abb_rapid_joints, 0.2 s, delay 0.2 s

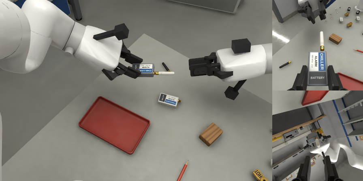R joints 18 22 3 120 100 68 63, 509 58 1037, 0 99 -17, -91 7 41, 24. L joints -37 19 29 116 48 75 -131, 526 233 1021, -10 -84 -53, -99 12 -1, 34. Camera 101 216 1559, 54 1 -84, 0 -100 -1
T_ROB_R: MoveAbsJ [18.0,22.3,3.3,119.6,99.7,68.5,62.5], vmax, fine, tool0;
T_ROB_R: g_MoveTo 24.0;
T_ROB_L: MoveAbsJ [-37.3,19.2,28.6,115.9,48.0,74.5,-131.1], vmax, fine, tool0;
T_ROB_L: g_MoveTo 33.9;

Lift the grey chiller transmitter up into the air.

T_ROB_R: MoveAbsJ [16.4,22.1,5.2,119.5,99.0,67.4,113.2], vmax, fine, tool0;
T_ROB_L: MoveAbsJ [-37.8,13.6,29.8,123.0,56.4,70.8,-130.9], vmax, fine, tool0;
T_ROB_L: g_MoveTo 0.0;
